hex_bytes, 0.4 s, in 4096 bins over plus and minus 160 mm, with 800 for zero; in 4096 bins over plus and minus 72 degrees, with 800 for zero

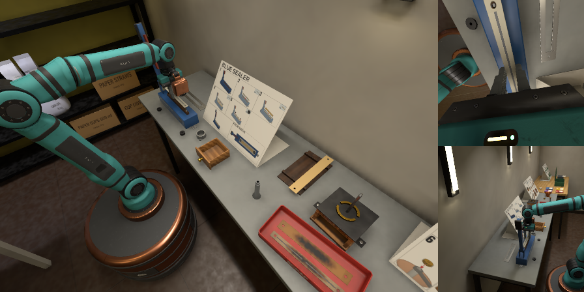R -276 591 911, 0 100 0, 82 0 57, 21. Base. Camera 710, -7 74 67, 100 9 0

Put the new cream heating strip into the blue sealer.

7FA7F9806800800800FFF800800800
